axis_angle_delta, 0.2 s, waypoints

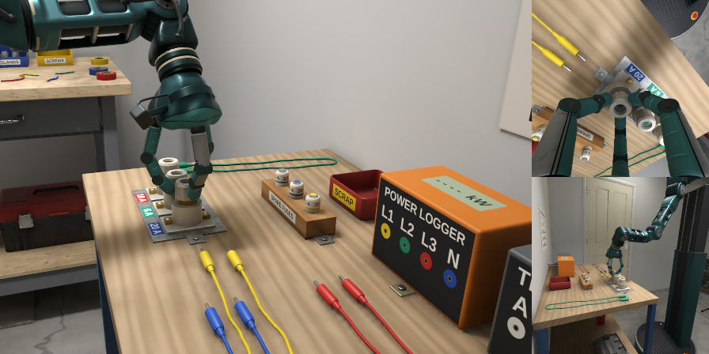R 518 116 67, -1 1 -100, -40 91 1, 28, tips 0 -23 152, 19 11 152, -19 11 152. Base. Camera 505 -589 347, 17 92 -36, 98 -17 3

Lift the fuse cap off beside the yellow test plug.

position: -0.1 0.1 0.2; rotation: 0.00 -0.02 1.00 29.5; gripper: 1.4; thumb: 0.0 1.4 -0.6; index: -1.6 -0.9 -0.8; middle: 1.6 -0.9 -0.8
base: 0.0 0.0 0.0
